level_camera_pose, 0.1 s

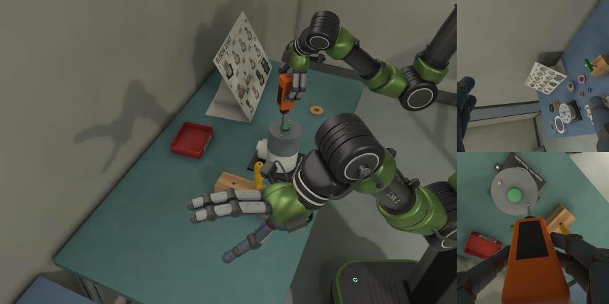R 174 723 994, -18 98 -11, 34 -4 -94, 35, tips 0 -27 144, 12 25 146, -12 25 147. L -18 526 358, -92 32 -24, 31 95 8, 126, tips 0 75 145, 12 -74 147, -12 -74 147. Base. Camera 1888, 0 70 72, 100 0 0
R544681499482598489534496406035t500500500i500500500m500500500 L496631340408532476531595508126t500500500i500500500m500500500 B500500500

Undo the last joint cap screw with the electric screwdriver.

R544683499482598489534495406020t500536482i500469487m500469488
